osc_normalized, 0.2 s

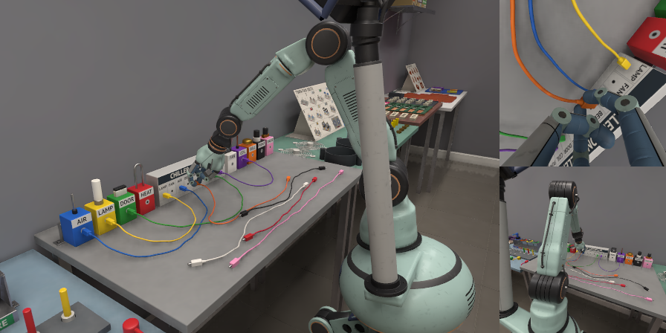R 518 112 892, 50 6 -86, 86 9 51, 18, tips 0 28 102, 12 2 144, -11 2 143. Base. Camera -253 933 1354, 53 -77 -34, -82 -57 1

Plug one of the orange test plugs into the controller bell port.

[0.103, -0.057, -0.104, 0.002, -0.007, -0.114, 0.79, 0.000, 0.000, 0.000, 0.000, 0.000, 0.000, 0.000, 0.000, 0.000, 0.000, 0.000, 0.000]
